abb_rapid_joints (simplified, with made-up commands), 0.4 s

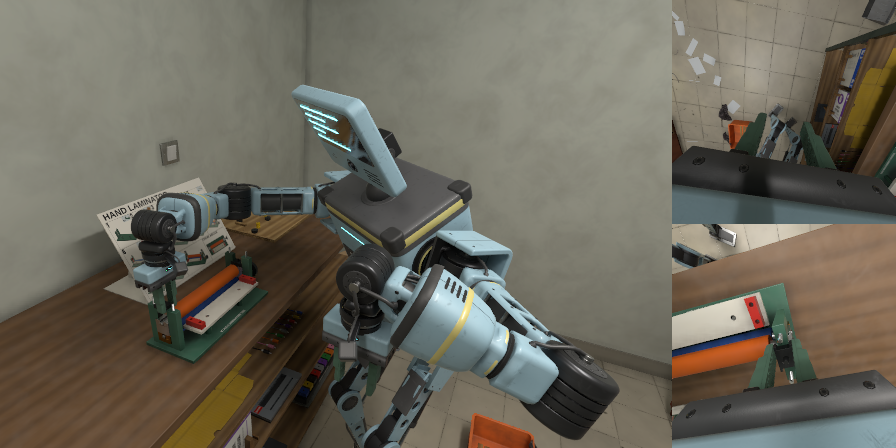R joints 118 18 -82 64 -91 98 -80, 619 -129 141, 0 1 -100, 81 59 0, 23. L joints 127 71 -75 123 107 -109 -94, 380 338 221, 0 0 -100, 51 -86 0, 48. Torso joints 416. Base. Camera 671 725 719, -47 -78 -41, -87 50 5
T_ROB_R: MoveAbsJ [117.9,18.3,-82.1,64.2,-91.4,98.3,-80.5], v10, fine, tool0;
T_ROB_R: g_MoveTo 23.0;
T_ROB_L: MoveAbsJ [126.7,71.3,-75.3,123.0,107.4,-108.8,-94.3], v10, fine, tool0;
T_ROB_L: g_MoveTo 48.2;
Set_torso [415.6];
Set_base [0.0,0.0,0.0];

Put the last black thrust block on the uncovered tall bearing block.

T_ROB_R: MoveAbsJ [117.3,18.3,-82.4,64.3,-91.8,97.8,-80.5], v10, fine, tool0;
T_ROB_R: g_MoveTo 0.0;
Set_base [-0.1,-0.1,0.0];
